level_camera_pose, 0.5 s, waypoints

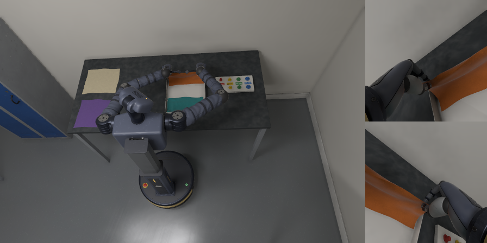R -17 1627 1291, 0 99 17, 2 -17 99, 0, tips 15 41 123, 17 55 123, 6 45 63, -11 43 56, -22 42 51. L -253 1627 1297, 0 99 17, 2 17 -99, 0, tips 15 -38 125, 17 -52 126, 7 -45 63, -10 -43 56, -22 -42 50. Base. Camera 1734, -8 88 46, 100 9 0
R496907573500599517502483599000t500500500i500500500m500500500r500500500l500500500 L437907574500599517502517401000t500500500i500500500m500500500r500500500l500500500 B500500500

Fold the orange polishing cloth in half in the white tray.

R496898577500597522501478597000t502516493i502485493r501499500l501499501 L437898579500597522502522403000t502482493i503516494
